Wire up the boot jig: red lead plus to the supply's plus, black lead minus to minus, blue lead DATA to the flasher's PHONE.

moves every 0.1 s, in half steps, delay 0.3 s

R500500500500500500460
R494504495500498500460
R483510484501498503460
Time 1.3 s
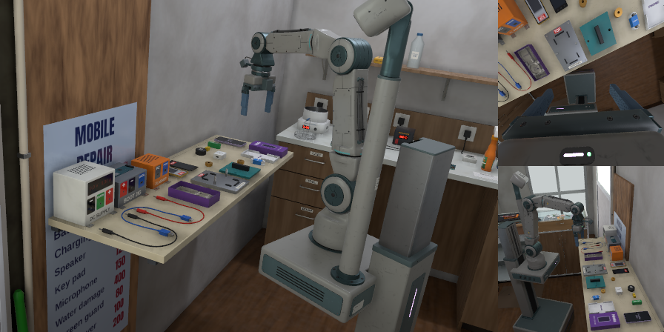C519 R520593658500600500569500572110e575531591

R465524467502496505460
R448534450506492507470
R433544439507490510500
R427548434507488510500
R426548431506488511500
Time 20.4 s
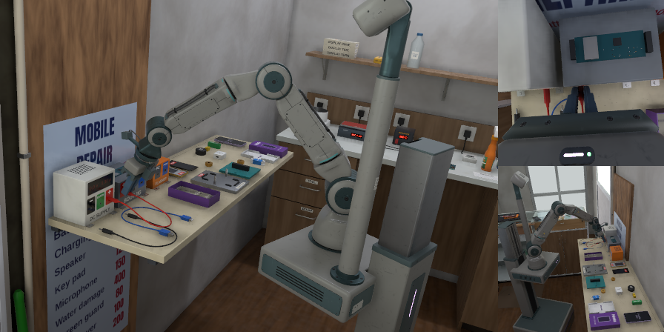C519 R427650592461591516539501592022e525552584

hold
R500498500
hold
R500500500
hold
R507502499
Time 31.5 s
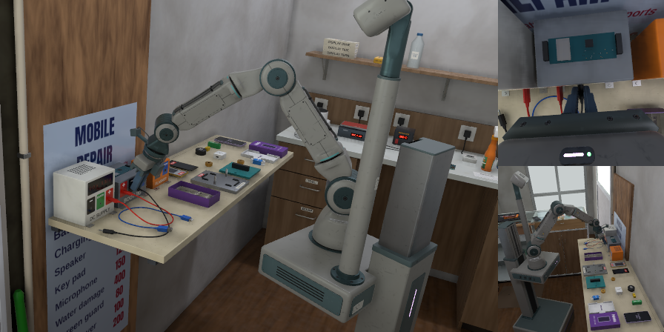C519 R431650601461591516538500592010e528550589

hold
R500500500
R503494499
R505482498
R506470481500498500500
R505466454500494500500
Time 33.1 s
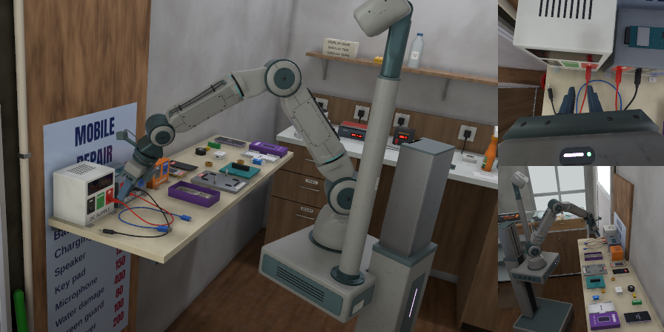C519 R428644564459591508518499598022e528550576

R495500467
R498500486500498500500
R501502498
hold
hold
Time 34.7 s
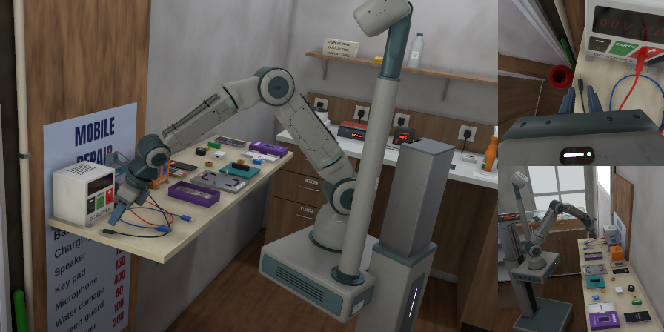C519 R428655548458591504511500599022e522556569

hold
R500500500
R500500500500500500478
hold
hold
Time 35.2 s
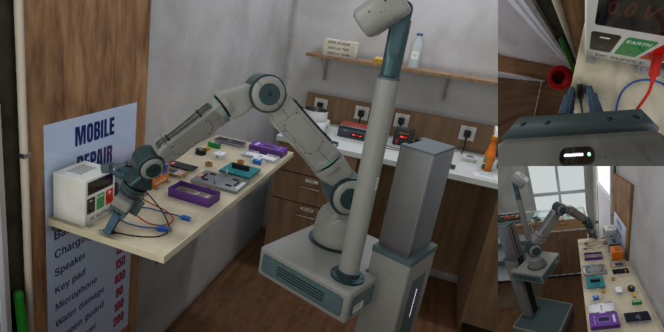C519 R425660548458591504511500599022e519559568

hold
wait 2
R516498498
R535496496
R562492493
R576482492
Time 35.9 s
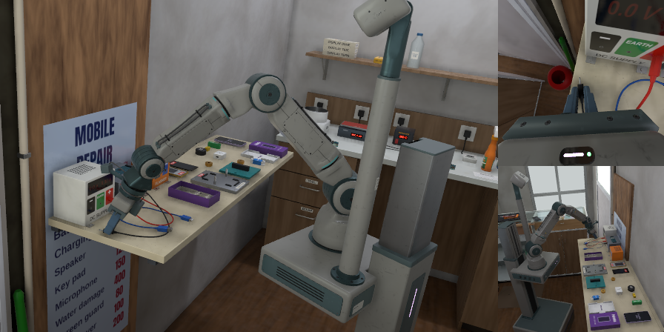C519 R426660548458591504511500599011e520558568

R571454493500504500500
R557426491501508498500
R539404491501512498500
R526394492501514498500
R511388496500514500500
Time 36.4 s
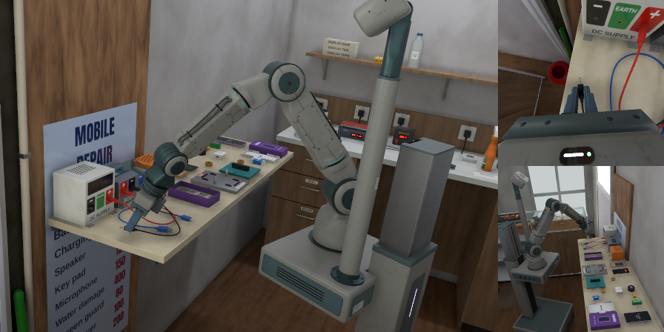C519 R442651546458591505513501599011e533547567

R496392500500514500500
R463412514500516500500
R433444522501516498500
R426506528501516498500
R437562524500516500500
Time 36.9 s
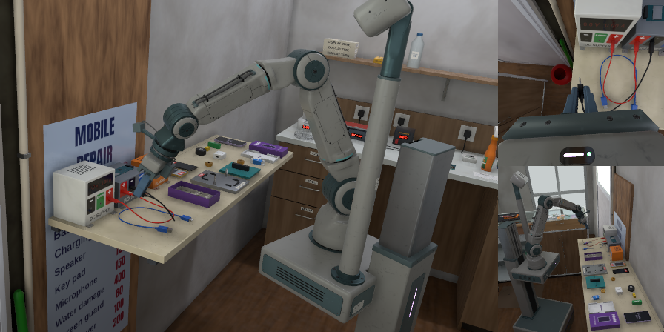C519 R443625546459591510526501597011e543541568

R451596522499514502500
R456602520499512502500
R458594521500508500500
R461578518
R467550516
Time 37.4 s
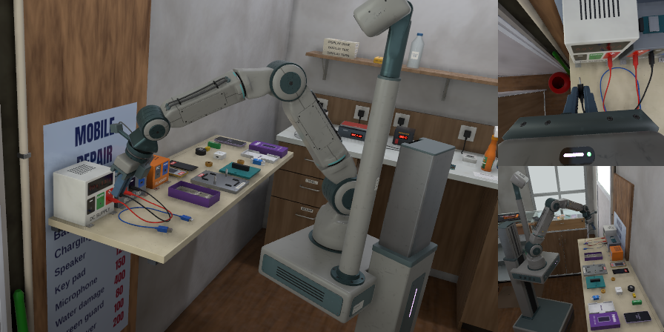C519 R427638552462591516538500592011e527551565

R475522513
R484504506
hold
R497500501
hold
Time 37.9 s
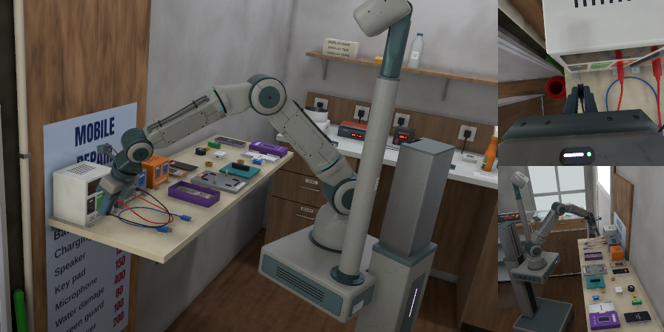C519 R420650555462591516540500592011e519560565

hold
hold
R497496503
R493494506
R490496507500502500500
R489500506
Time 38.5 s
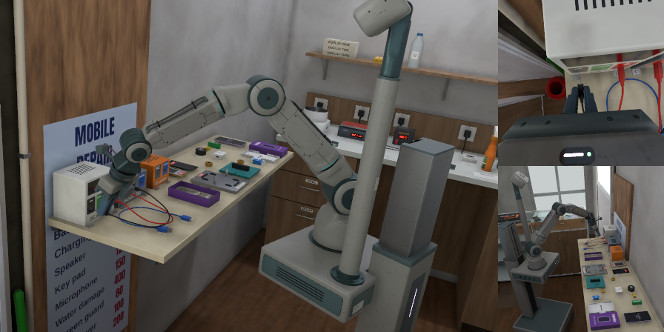C519 R419650555462591516540500592011e518560565

R487500505
R489500506
R488500508
R482500510
R480500511
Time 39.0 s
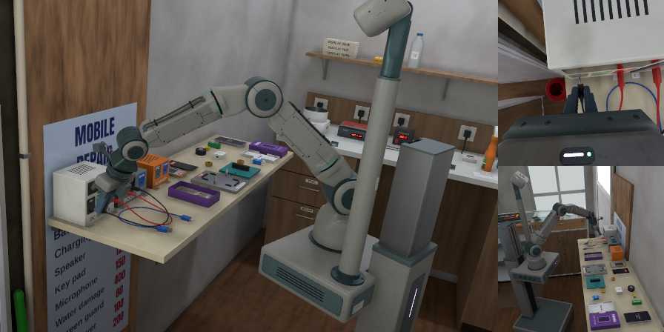C519 R416649556462591517540500592011e517562566

R477500512501500503500
R472500514
R469500515
R474500514
R476500513
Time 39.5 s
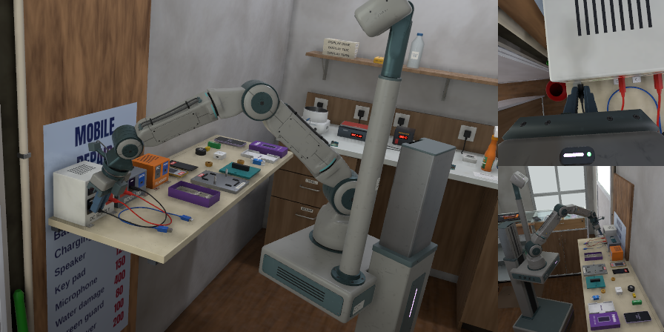C519 R414649557463591516540500592011e514565567

R485500509
R495500506
R498500504
R501498503
hold
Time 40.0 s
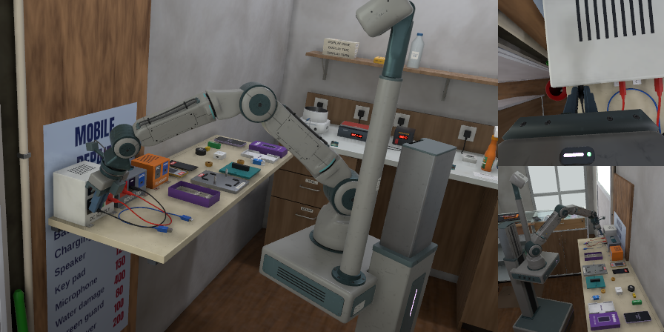C519 R413649557464592516540500592011e514564567

R501498503
hold
hold
R502498505502502501511
R501498503
R500500500500500500500
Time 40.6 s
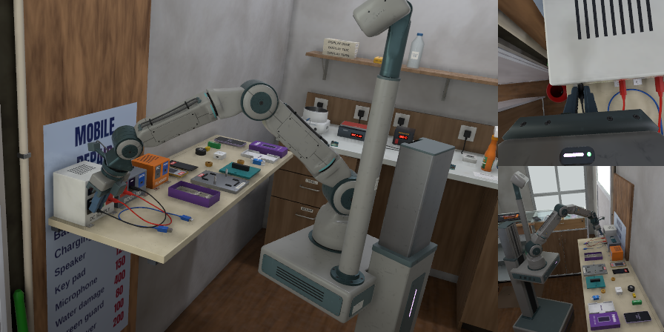C519 R413650557462591516540500592011e515564567

R501500498
R503492499
R508476497
R523468493500488500500
R546466490500468500500
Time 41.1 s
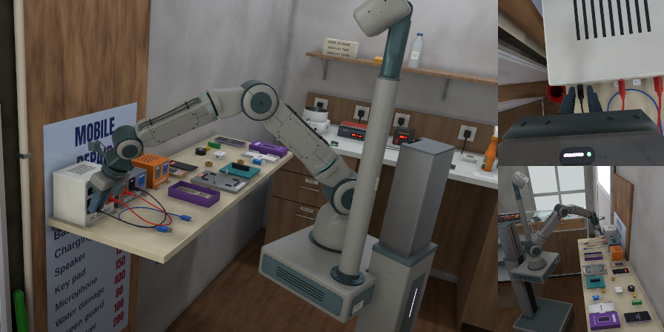C519 R413649558462591516540500592022e515563566

R558472493500448500505
R555484494499434502500
R545496494499428502500
R537500495500426500500
R532498497500426500500
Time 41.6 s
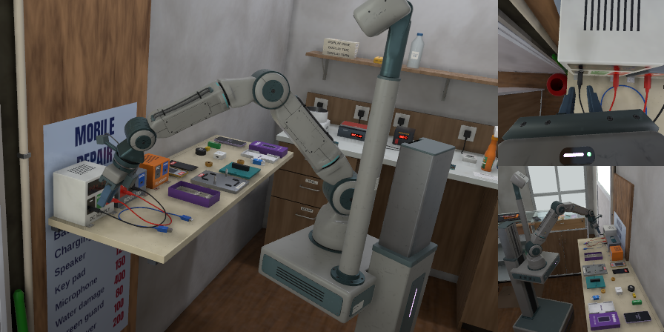C519 R423642556459591506515500599027e525553575

R531498499500424500500
R534500498500424500500
R534500498499424502500
R534500498499426502500e492536586
R535502500500426500500
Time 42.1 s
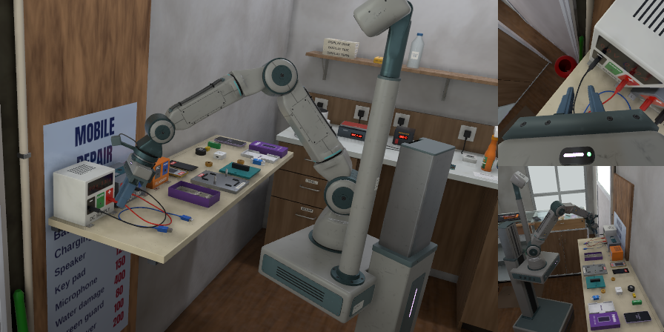C519 R432643555464591480451500587027e528552596

R537502501500424500500
R537502501500424500500
R537504501500424500500
R534504502500426500500
R531504503499426502500
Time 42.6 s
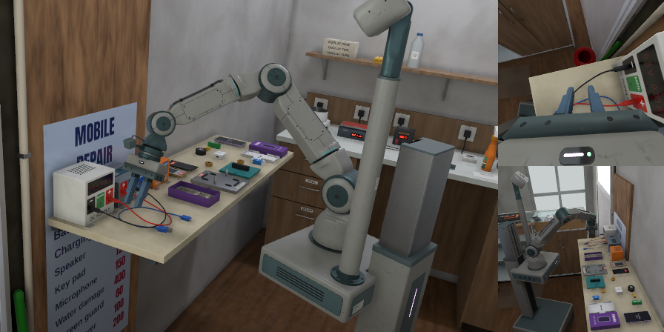C519 R441643554484591461408500538027e525562614

R531504503499424502500
R531506505500424500500
R529506504502426501500
R528506506502426501500
R530504507500424500500
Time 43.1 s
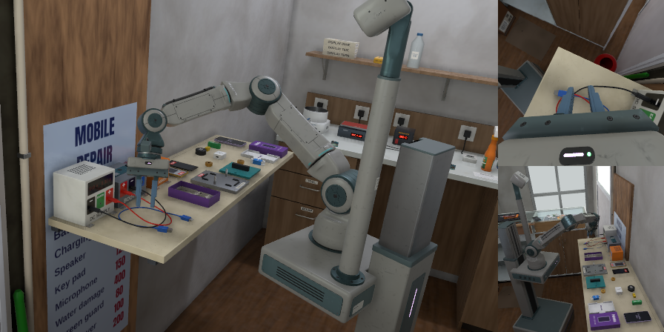C519 R450644555511591459404500472027e518574619

R527506508500424500500
R527506508500426500500
R526506510502426501500
R525506509500428500500
R518504508500438500500e486514487
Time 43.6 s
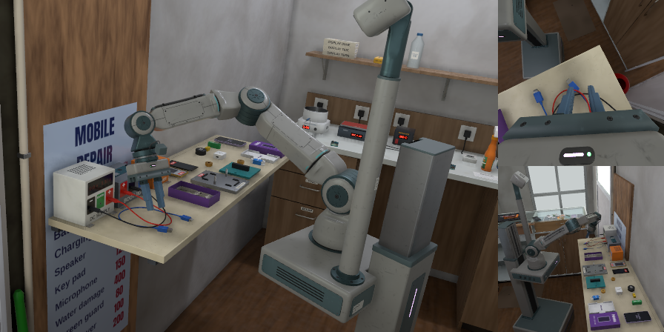C519 R457645557534591475442500419027e511581615

R514502508500456500500
R508502506500474500500
hold
R501502498
hold
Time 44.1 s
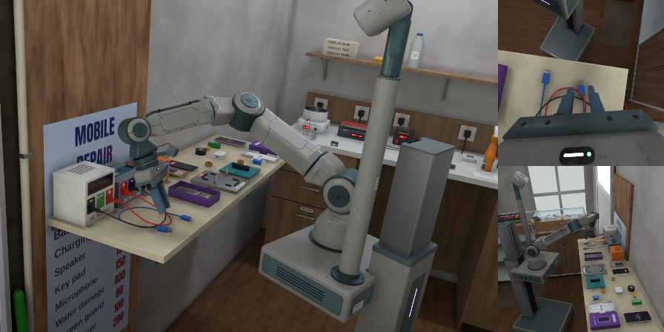C519 R462646560542591496490500401027e508583612

hold
hold
R503510499499502502500
R508524497499504502500
R515536496500504500500
R518544495500504500500
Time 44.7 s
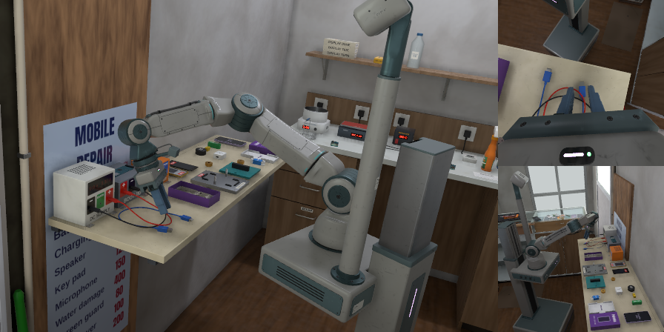C519 R462647559542591496492500400027e508583612

R520546496
R518544499
R502532501
R484520502
R475510502
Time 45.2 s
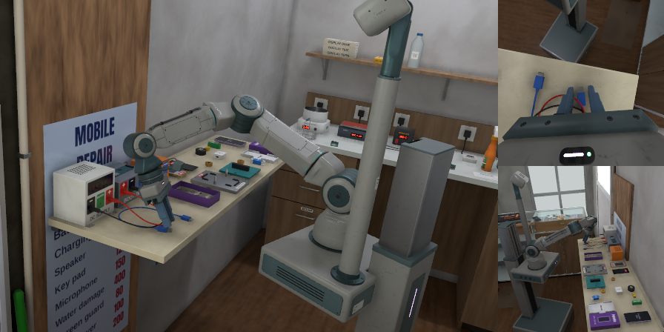C519 R466658558542591495489500401027e508586615

R477504503
R486502502
R493502501
hold
hold
